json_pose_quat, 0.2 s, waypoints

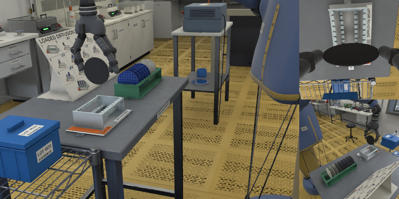R 819 191 205, -1 0 -100, -88 47 1, 115, tips 0 -56 177, 15 60 179, -15 103 172. Base. Camera 629 1397 505, 0 -94 -34, -100 1 -4
{"arm": {"position": [0.819, 0.191, 0.205], "rotation": [0.005, 0.516, -0.856, -0.001], "gripper": 0.115, "thumb": [0.000, -0.056, 0.177], "index": [0.015, 0.060, 0.179], "middle": [-0.015, 0.103, 0.172]}, "base": [0.000, 0.000, 0.000]}

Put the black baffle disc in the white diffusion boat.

{"arm": {"position": [0.838, 0.235, 0.179], "rotation": [0.001, 0.517, -0.856, -0.002], "gripper": 0.100, "thumb": [0.000, -0.052, 0.177], "index": [0.015, 0.054, 0.179]}, "base": [0.000, -0.001, 0.001]}
